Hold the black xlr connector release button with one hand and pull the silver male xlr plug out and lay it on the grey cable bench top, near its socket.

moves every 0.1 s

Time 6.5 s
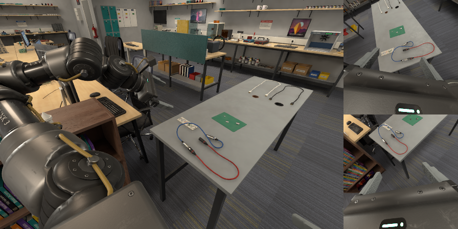C532 R577587288490561578599504510110e632554198 L496564386568557546524542412110e389534338

hold
B502500504
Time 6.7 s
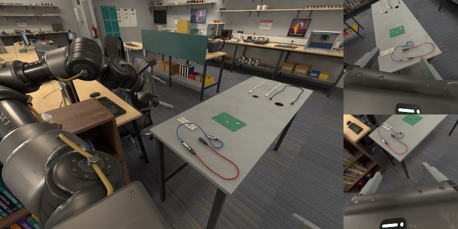C532 R577587288490561578599504510110e632554198 L496564386568557546524542412110e389534338

B507500513
B515500526
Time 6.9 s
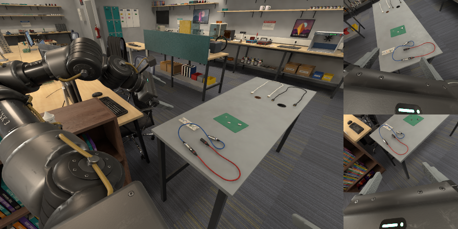C532 R577587289490561578599504510110e632554198 L496563386569556546524542412110e390534338

L500501502 B523501539
R501501503 B530501551
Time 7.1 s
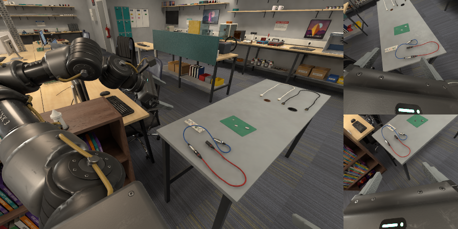C532 R577587289490561578599504510110e632554199 L496563386569556546524542413110e390534339

L500501503 B536502561
R500500502 B540502569
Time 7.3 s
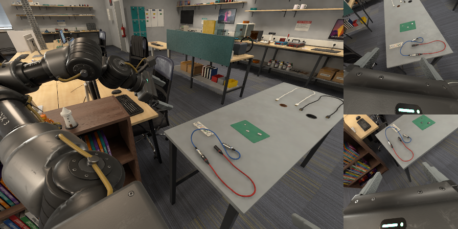C532 R577587289490561578599504510110e632554198 L495564386568557546524542412110e389534338

L498500500 B543503576
B545503577
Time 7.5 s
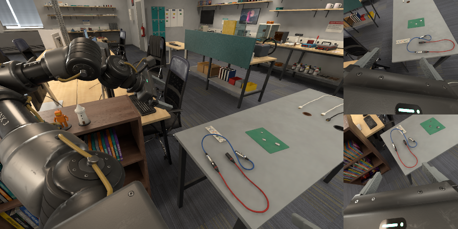C532 R577587289490561578599504510110e629554193 L495564386568557546524542412110e390534339

R499500501 B546503579
B546503578
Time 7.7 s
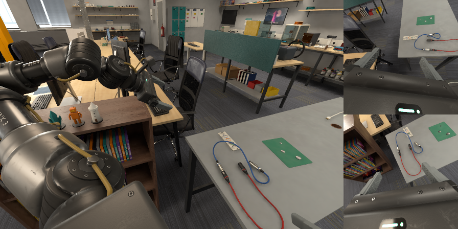C532 R577587289490561578599504510110e629554193 L495564386568556546524542412110e390534339

B544503575
B540503568
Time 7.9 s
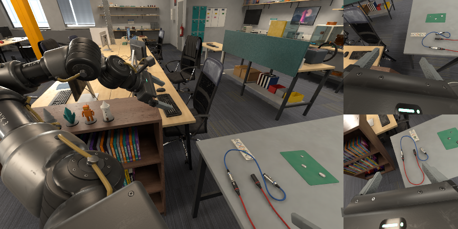C532 R577587289490562578599504510110e629554193 L495564386568557546524542412110e389534338

B535502560
R498499498 B530502551
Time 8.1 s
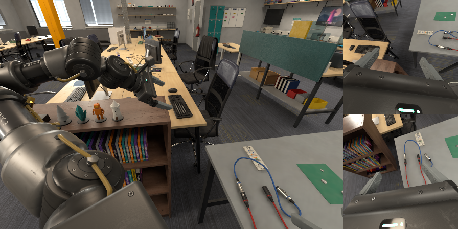C532 R577587289490562578599504510110e630554195 L495564386568557546524542412110e389534337

L500499499 B523501539
B515501526
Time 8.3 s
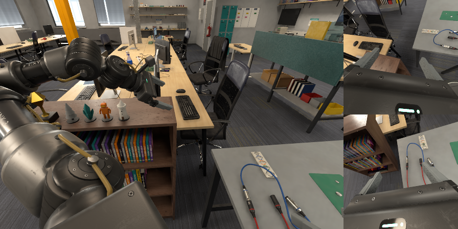C532 R577587289490562578599504510110e631554196 L495564386568557546524542412110e389534337

R500499497 L501499498 B508501513
hold
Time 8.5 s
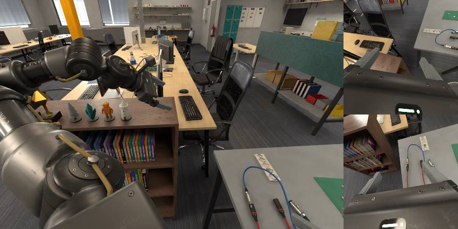C532 R577587288490562578599504510110e631554198 L495564386568557546524541412110e389534337

hold
hold
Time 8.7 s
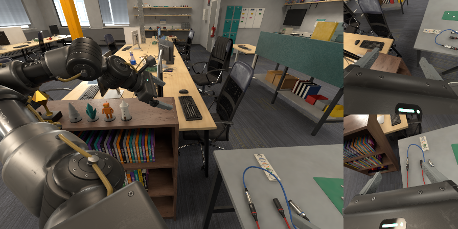C532 R577587289490561578599504510110e632554198 L496564386569556546524542412110e389534338

L501500500
hold
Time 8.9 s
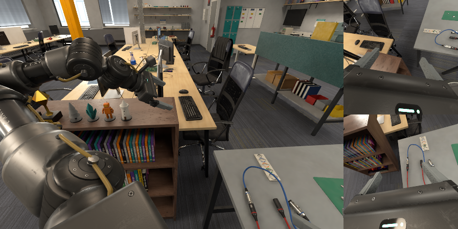C532 R577587288490561578599504510110e632554198 L496564386568557546524542412110e389534338

hold
hold
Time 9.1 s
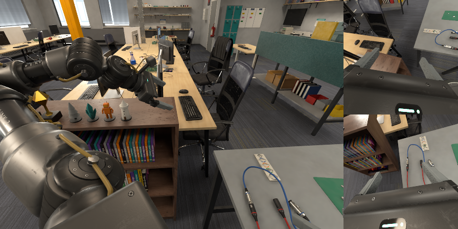C532 R577587288490562578599504510110e632554198 L496564386568557546524542412110e389534338

hold
R500503502500500500460 L509505498497499499460
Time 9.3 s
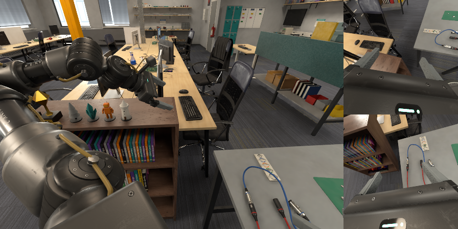C532 R577587289490561578599504510110e632554198 L496564386568557546525542412110e389534338

R501507506499500501460 L521512497493497499460
R502512511498501501460 L536522496487495499460
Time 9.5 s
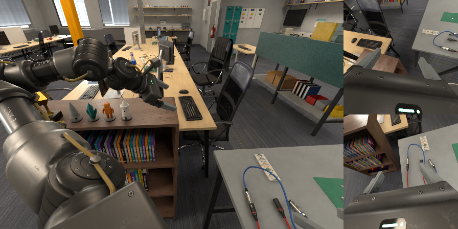C532 R578589290490562578599504509089e632555199 L501566385568558544527536411096e392534342

R503515513498501502460 L545527495484493499460
R502513511498501501463 L539524495486494499460
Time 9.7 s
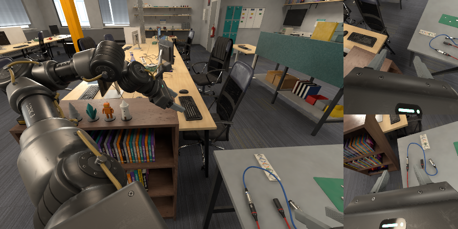C532 R578591292490563577599505509067e631558201 L507570384567562541530528409074e401537352

R502509507499501501500 L527516495491496500471
R500505504 L517510495494497500500
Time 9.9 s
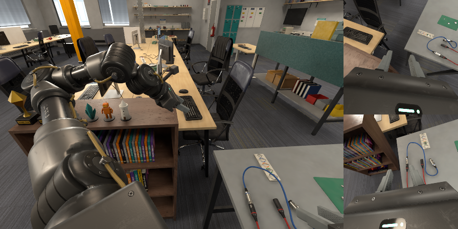C532 R578593293490564576599506508045e630559201 L514575383565565539533521408045e408542359

R499504503 L513510495494497500500e537544528
R500505504499500501500e499503503 L515510496494497500500e536536524
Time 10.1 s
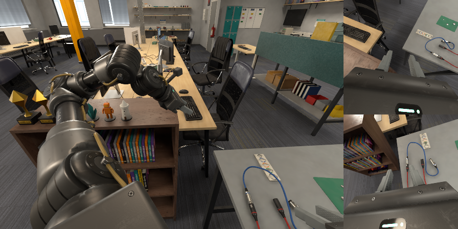C532 R578594294490563577599506508045e631560202 L516576382565566537535518408045e416551366

R501506505e500504503 L518511497494498500500e530518518
R502508506499501501500e499503503 L522513496493497501500e528504515
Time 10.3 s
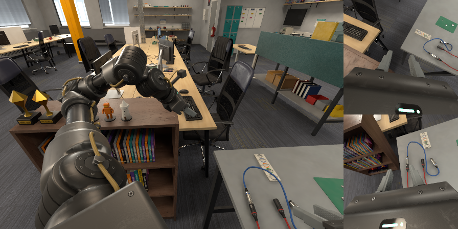C532 R578595295489564576599507508045e631561202 L519578381565567536536514408045e422555369

R501509507499501501500e498509506 L526516494491496501500e531499514
R500510508499501501500e498507506 L529518491489495501500e535499515
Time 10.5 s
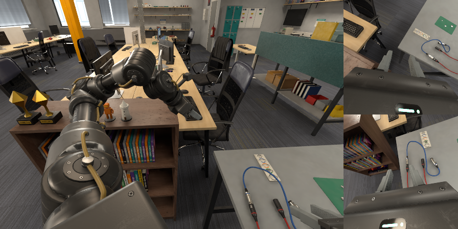C532 R578597296490565576599508507045e630562203 L524582380563570533538509408045e427556372

R501512510498501501500e498511508 L534523490487494502500e541500516
R502515512498501501500e499506506 L541528488484493503500e547499515
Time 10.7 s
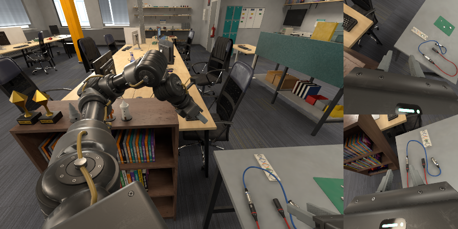C532 R579600299490566575599509506045e630564205 L532587378561574528543500410045e435555375

R502517514498501502500e495515509 L545531485482492503500e551496514
R502518514498501502500 L546531483481491504500e551493510
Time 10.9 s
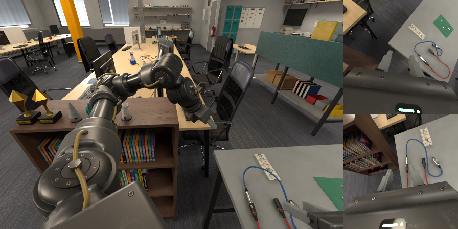C532 R579603302489566574599510505045e629565206 L541593375557579522548490413045e445555377

R501517513498501502500 L544531481482491505500e549490508
R501518512497502502500 L541530481483492506500e547487505
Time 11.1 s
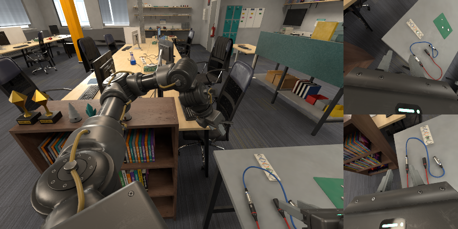C532 R579607304489567573599512505045e628569208 L549599371553583516553481418045e454553379

R501517513497502502500 L538530480483492507500e547485502
R501518513497501502500 L536529480483491507500e546490500
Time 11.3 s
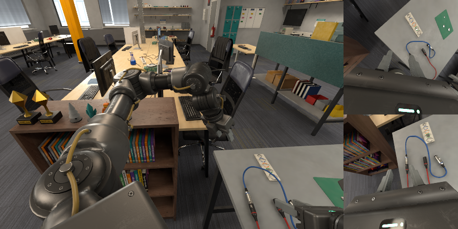C532 R579610307489569572599513503045e627571211 L556605368548587509559475423045e464550379

R502518513498501502500 L534529479484491508500
R501518513498502502500 L533529478484491509500
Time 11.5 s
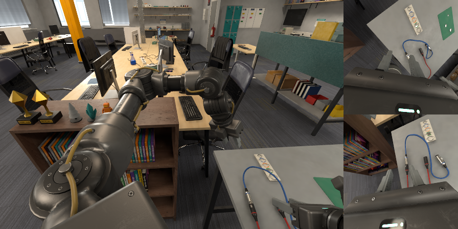C532 R580614309488570571599515502045e626574212 L563610364543590502565471430045e473549379

R501519512497502502500 L530529478485491510500e549504493
R501518512497502502500 L528528478485490510500e546501491
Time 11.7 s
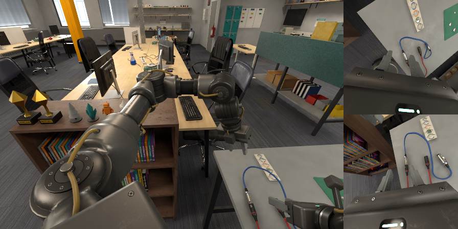C532 R580617312488571569599516501045e624576214 L569616359536593495571469437045e483551377

R500518512497501503500 L525527478486490511500e545500489
R500518512497502503500 L522526478487490512500e543501488
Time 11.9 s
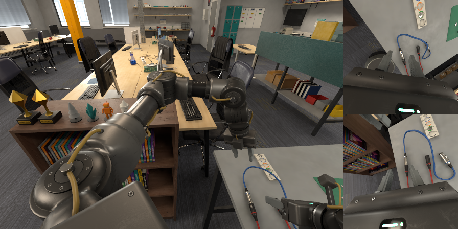C532 R580621314487572568598518500045e623577216 L574621355530595488578469445045e492550375

R501518512497502502500 L519525479488489512500e541502486
R501519512497502502500 L516524480489489513500
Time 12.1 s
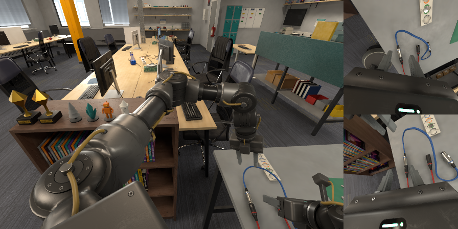C532 R580623316487573567598519498045e622579218 L576625352525596484582471451045e500550372

R500519511497502502500 L513524480490488513500
R499519511496502503500 L510524481491488514500e537506483
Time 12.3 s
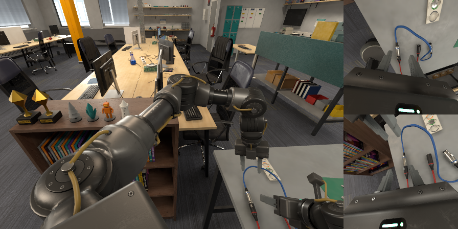C532 R580628319487575565598521496045e620581220 L579630347516596478590477462045e507552369

R500519510496502503500 L506523483492488514500e533505482
R500519510496502503500 L503521485493487514500e530505483
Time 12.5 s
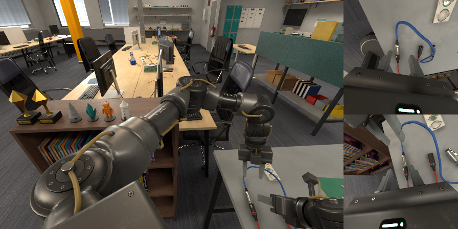C532 R580632321486576563597523494045e619582222 L581635344508596474594484471045e514553365

R499520509497502503500 L499519487495487513500e524504486
R499517508497502503500 L497516490497487512500e519503487
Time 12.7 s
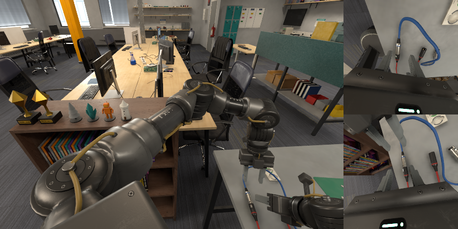C532 R580636323485577561596525492045e617584224 L580639342502596471598492480045e519554362

R499515506497501502500 L496512492498490509500e513504492
R500510505498501501500 L496508495498492507500e508503493
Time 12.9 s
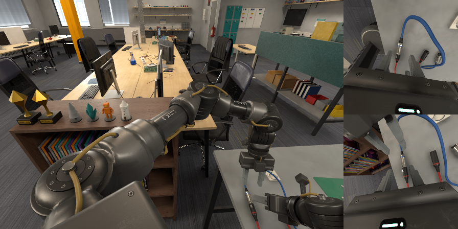C532 R580638324484578560596526491045e616585225 L580641340499595470599497486045e522555360

R499507503499501501500 L497505497499495504500e504501497
hold
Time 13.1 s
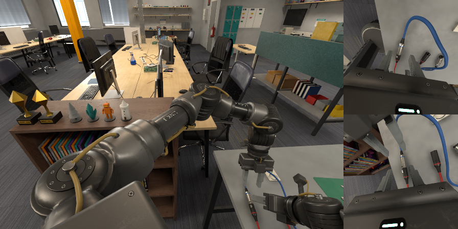C532 R580640325484579560596527491045e615586226 L579642340497595469599500489045e523556359

hold
L500499500500500500500
hold
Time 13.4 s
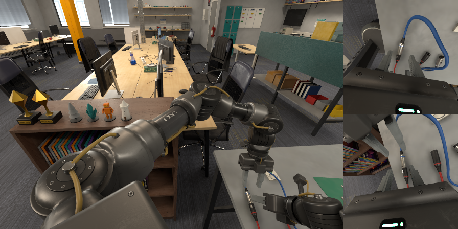C532 R580640325484579560596527490045e615586226 L579642340497595469599500490045e523555359

R500500500 L499500499
R499502502499500499500 L499503494
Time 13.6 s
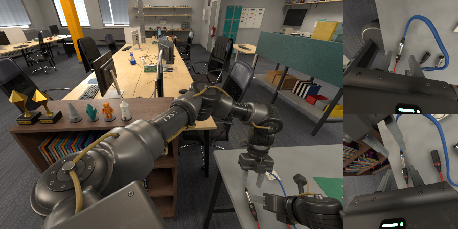C532 R580640325484579560596527490045e615586226 L579642340497595469599500490045e523555359

R497506504499500498500 L499507489
R497512504 L499517488
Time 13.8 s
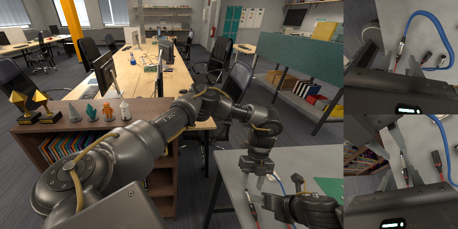C532 R579641326485579559596525490045e614586227 L579644337497595469599500490045e523556360

R498517503500500498500 L499525490
R499518501500500498500 L499529493
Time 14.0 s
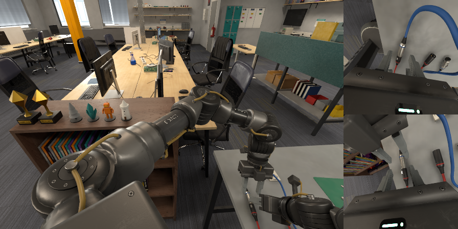C532 R579645326486580559597524490045e613588228 L579649335497595469599500490045e523560359

R500516501500500498500 L500526497
R500512500 L500520499
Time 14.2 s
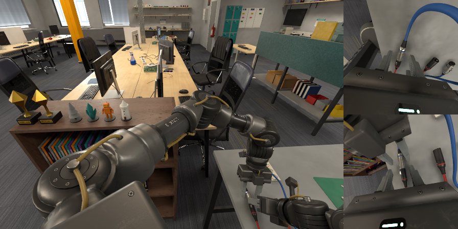C532 R579647326487580559597523490045e612589228 L578653335497595469599500490045e524563358

R499509500500500499500 L500514500
L499507500
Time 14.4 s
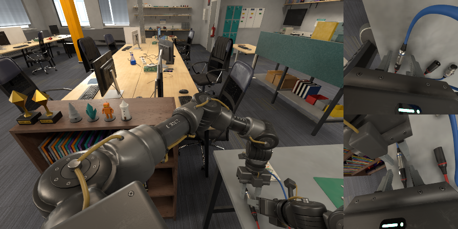C532 R579649326487580559597523490045e612590228 L579656335497595469599500490045e524565358

R500502500 L500503500
hold
hold
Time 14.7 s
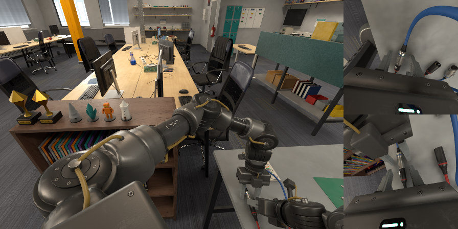C532 R579649326487580559597523490045e612590228 L579657335497595469599500490045e524565358

L500500500500500500460
L499500500500500500460
L499500500500500500460
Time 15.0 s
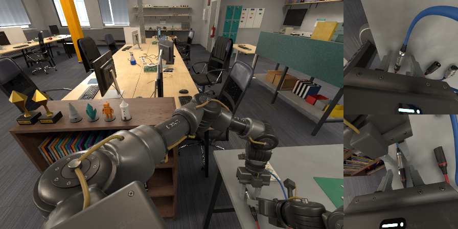C532 R579649326487580559597523490045e612590228 L578657335497595469599500490040e524565358

L500500500500500500460
hold
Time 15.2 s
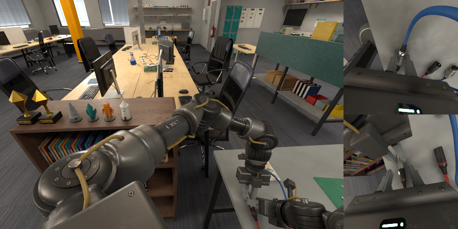C532 R579649326487580559597523490045e612590228 L578657335497595469599500490018e524565358

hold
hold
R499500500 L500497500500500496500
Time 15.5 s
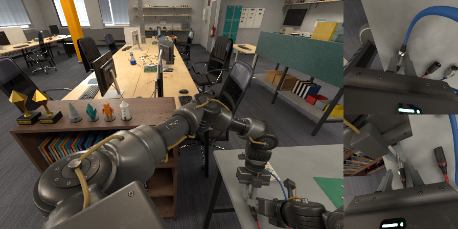C532 R579649326487580559597523490045e612590228 L578657335497595469599500490017e524566358

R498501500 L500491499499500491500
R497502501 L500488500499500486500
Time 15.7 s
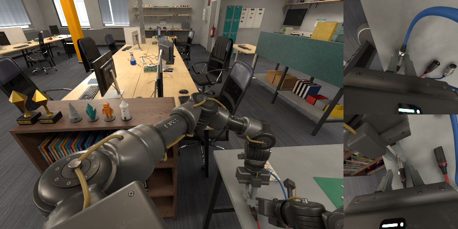C532 R579649326487580559597523490045e611591228 L578656335501595469599495490017e520565360

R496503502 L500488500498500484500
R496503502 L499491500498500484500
